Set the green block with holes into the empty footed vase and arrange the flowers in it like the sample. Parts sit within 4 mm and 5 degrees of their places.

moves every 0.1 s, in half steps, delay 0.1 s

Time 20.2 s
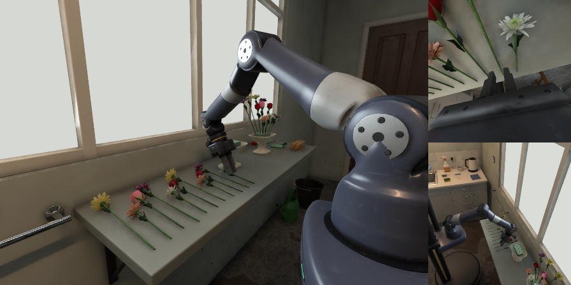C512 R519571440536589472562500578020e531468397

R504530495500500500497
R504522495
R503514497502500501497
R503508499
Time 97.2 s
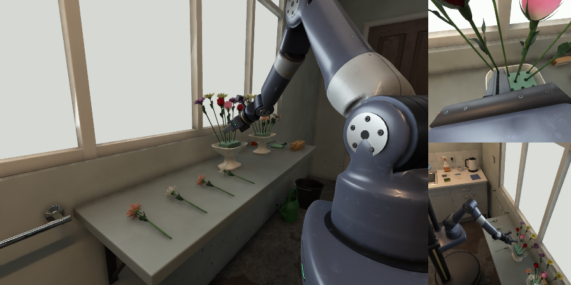C512 R512535482441551562561477576003e559444387

R506524502503500499500
R503518499503500497500
R501510498503500497500
hold
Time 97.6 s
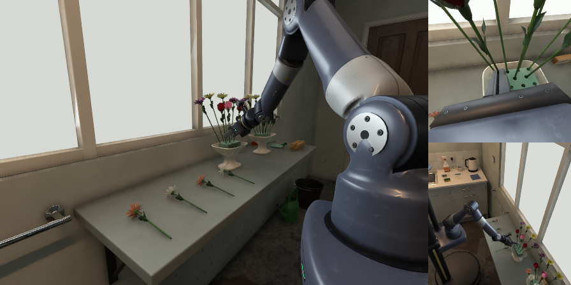C512 R513540482442551563560475576003e558447390

hold
hold
R501498498500500500517
hold
hold
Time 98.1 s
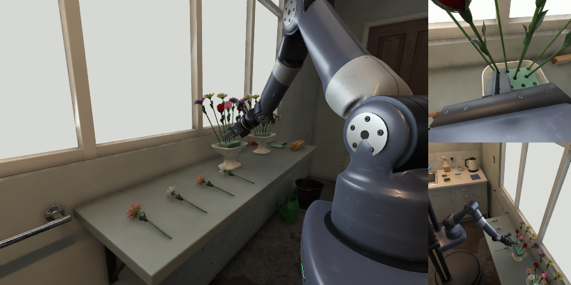C512 R513540482442551563560474576010e558447390

hold
hold
hold
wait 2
R515492485497500497500
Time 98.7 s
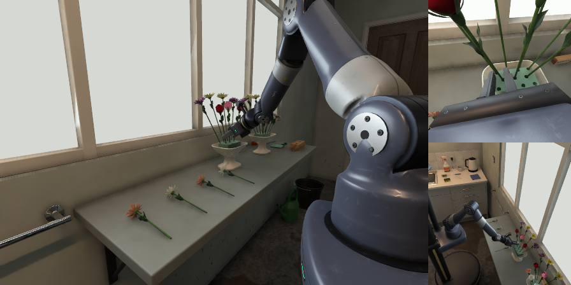C512 R513540482442551563560474576020e558447390

R531486467492502492500
R540482451487502488500
R535486445485502485500
R526492448483502484500
